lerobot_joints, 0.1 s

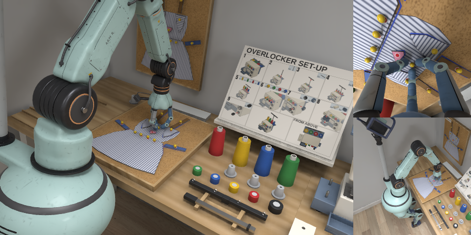R joints 3 28 118 1 26 -6, 402 -21 16, -1 0 -100, 100 5 -1, 18, tips 0 -17 146, 15 8 146, -15 8 147. Torso joints 262. Base. Camera -525 -574 668, 78 40 -49, 50 -86 9
{"j1.pos": 2.8, "j2.pos": 27.7, "j3.pos": 118.4, "j4.pos": 0.8, "j5.pos": 26.0, "j6.pos": -6.1, "grip.pos": 13, "thumb_x.pos": 0.0, "thumb_y.pos": -17.4, "thumb_z.pos": 146.4, "index_x.pos": 14.8, "index_y.pos": 8.4, "index_z.pos": 146.5, "middle_x.pos": -14.8, "middle_y.pos": 8.5, "middle_z.pos": 146.9, "t1.pos": 261.9, "forward.pos": 0.0, "left.pos": 0.0, "turn_left.pos": 0.0}

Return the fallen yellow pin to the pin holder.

{"j1.pos": 2.8, "j2.pos": 28.0, "j3.pos": 118.3, "j4.pos": 0.8, "j5.pos": 25.8, "j6.pos": -6.1, "grip.pos": 13, "thumb_x.pos": 0.0, "thumb_y.pos": -17.4, "thumb_z.pos": 146.4, "index_x.pos": 15.1, "index_y.pos": 8.4, "index_z.pos": 146.5, "middle_x.pos": -14.8, "middle_y.pos": 8.3, "middle_z.pos": 146.9, "t1.pos": 261.9, "forward.pos": 0.1, "left.pos": 0.0, "turn_left.pos": 0.0}
